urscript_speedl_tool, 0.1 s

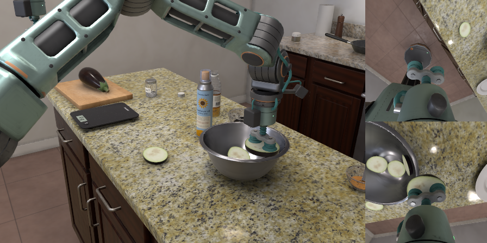R 180 387 741, 1 100 -1, 53 -1 -85, 0. L -352 176 900, 0 100 0, 94 0 -35, 40. Camera 540, 0 40 92, 100 0 0

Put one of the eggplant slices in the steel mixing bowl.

speedl(in_tool([0.095, -0.214, 0.039, 0.00, 0.00, 0.00]), a=5) # right
rq_move(255) # right
speedl(in_tool([0.000, 0.000, 0.000, 0.00, 0.00, 0.00]), a=5) # left
rq_move(0) # left
